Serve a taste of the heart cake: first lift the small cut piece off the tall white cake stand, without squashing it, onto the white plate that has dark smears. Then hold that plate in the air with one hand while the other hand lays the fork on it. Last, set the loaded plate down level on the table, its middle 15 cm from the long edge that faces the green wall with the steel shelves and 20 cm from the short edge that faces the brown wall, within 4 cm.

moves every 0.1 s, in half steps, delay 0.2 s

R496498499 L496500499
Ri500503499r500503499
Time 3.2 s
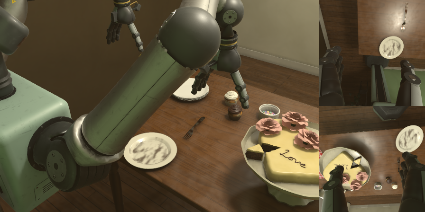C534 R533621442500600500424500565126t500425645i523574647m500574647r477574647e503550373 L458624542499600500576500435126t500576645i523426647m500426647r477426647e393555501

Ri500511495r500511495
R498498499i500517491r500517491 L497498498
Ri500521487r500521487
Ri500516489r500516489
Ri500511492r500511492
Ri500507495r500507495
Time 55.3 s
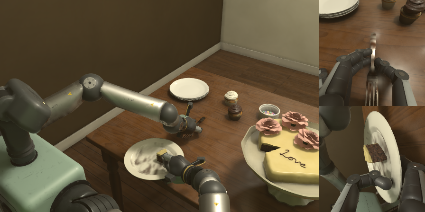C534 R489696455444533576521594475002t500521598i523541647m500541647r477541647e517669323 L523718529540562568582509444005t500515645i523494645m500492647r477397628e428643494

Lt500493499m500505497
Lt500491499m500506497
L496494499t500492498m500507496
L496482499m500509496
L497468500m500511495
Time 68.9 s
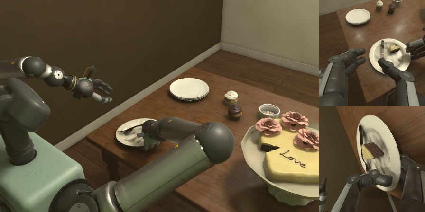C534 R474707507471563572524578442010t500523603i523550647m500551647r477550646e521624393 L435677530571562534536509407027t500523645i523477647m500479647r477397628e312640521

R515496461i500499500m500499499r500500501
R516486459t500501501m500497500r500497501
R516476459498500499500m500498501r500498500
R515460461495500496500t500500499m500499501
R509458472t500499499
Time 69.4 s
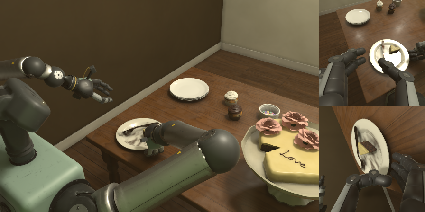C534 R478705497472565571524576440011t500522604i523552646m500551646r477551647e522623381 L435677530571562534536509407027t500523645i523477647m500479647r477397628e312640521

R504478488497500500500
Rt500499499
Rt500500499
R501492496
R503478490
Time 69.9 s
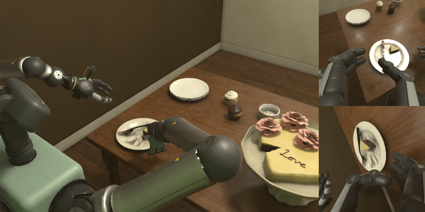C534 R480699493472567569525575438011t500522603i523552646m500550647r477550647e520620376 L435677530571562534536509407027t500523645i523477647m500479647r477397628e312640521

R505464484t500501501
R507450478
R507446478t500501502
R506454482t500500501
R504468488t500499499
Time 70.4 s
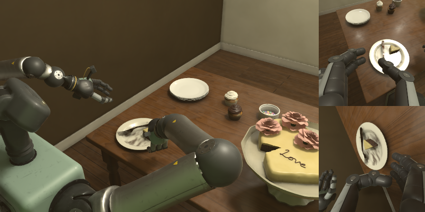C534 R481691489472566569525575438010t500523603i523552646m500550647r477551647e518617368 L435677530571562534536509407027t500523645i523477647m500479647r477397628e312640521

R502486494t500499499
hold
Rt500500499
hold
hold
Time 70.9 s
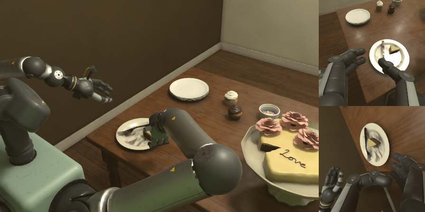C534 R482685487472567569525575438010t500523603i523552646m500550647r477551647e517616365 L435677530571562534536509407027t500523645i523477647m500479647r477397628e312640521

Rt500500501
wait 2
Rt500501502
Rt500501501
Rt500500499
Rt500499499
hold
Rt500499499
Rt500500499
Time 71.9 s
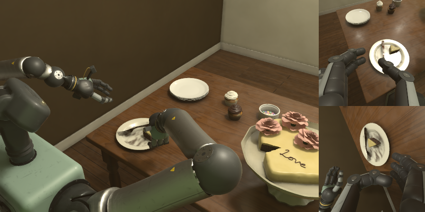C534 R482685487472567569525575438010t500522603i523552646m500550647r477551647e517616365 L435677530571562534536509407027t500523645i523477647m500479647r477397628e312640521

hold
hold
Rt500500501
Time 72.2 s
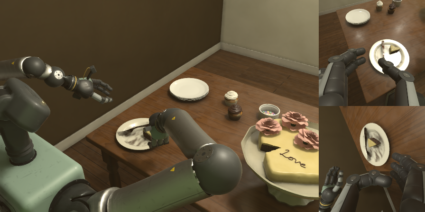C534 R482685487472567569525575438010t500522603i523552646m500550647r477551647e517616365 L435677530571562534536509407027t500523645i523477647m500479647r477397628e312640521

hold
Rt500501502
Rt500501501
Rt500500499
Rt500499499
hold
Rt500499499
Rt500500499
hold
Rt500500501
Rt500500501
Rt500501502
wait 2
Rt500500499
Rt500499499
done
